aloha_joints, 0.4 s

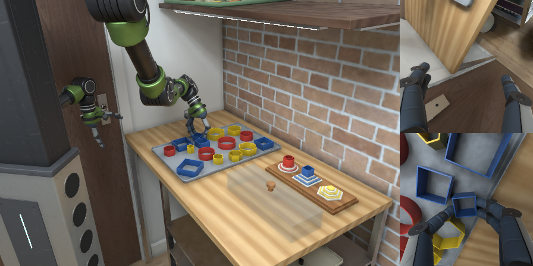R joints -1 29 54 -37 -98 -69, 604 -280 34, 0 0 -100, 36 93 0, 37, tips 0 -29 146, 12 25 147, -12 25 147. L joints -18 -8 112 4 -108 -3, 457 79 100, 53 -27 -80, -76 26 -60, 126, tips 0 75 145, 12 -74 147, -12 -74 147. Torso joints 769. Base. Camera -713 -603 682, 88 21 -43, 21 -98 -4
[-0.311, -0.144, 1.961, 0.064, -1.877, -0.059, 1.00, 0.000, 0.075, 0.145, 0.012, -0.074, 0.147, -0.012, -0.074, 0.147, -0.013, 0.501, 0.942, -0.647, -1.708, -1.197, 0.30, 0.000, -0.029, 0.146, 0.012, 0.025, 0.147, -0.012, 0.025, 0.147, 0.769, 0.000, 0.000, 0.000]

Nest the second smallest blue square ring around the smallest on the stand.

[-0.311, -0.144, 1.962, 0.064, -1.877, -0.059, 1.00, 0.000, 0.075, 0.145, 0.012, -0.074, 0.147, -0.012, -0.074, 0.147, -0.012, 0.491, 0.994, -0.651, -1.742, -1.223, 0.17, 0.000, -0.019, 0.143, 0.012, 0.018, 0.145, -0.012, 0.020, 0.145, 0.769, 0.000, 0.000, 0.000]
